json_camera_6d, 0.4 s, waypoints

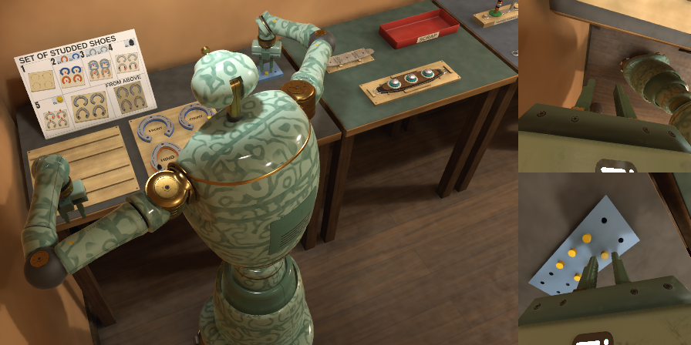R 30 -417 1995, 1 64 77, 99 8 -8, 26. L -533 126 1438, 2 64 77, 92 -30 23, 35. Base. Camera 1303, -1 -64 -77
{"right": {"position": [0.030, -0.417, 1.995], "rotation": [0.115, -0.764, 0.635, 0.993, 0.084, -0.079], "gripper": 0.026}, "left": {"position": [-0.533, 0.126, 1.438], "rotation": [-0.383, -0.705, 0.597, 0.924, -0.304, 0.234], "gripper": 0.035}, "base": [0.000, 0.000, 0.000]}

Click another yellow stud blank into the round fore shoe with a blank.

{"right": {"position": [0.030, -0.407, 2.008], "rotation": [0.116, -0.764, 0.635, 0.993, 0.085, -0.079], "gripper": 0.026}, "left": {"position": [-0.533, 0.127, 1.438], "rotation": [-0.383, -0.705, 0.597, 0.924, -0.304, 0.234], "gripper": 0.035}, "base": [0.000, 0.000, 0.000]}
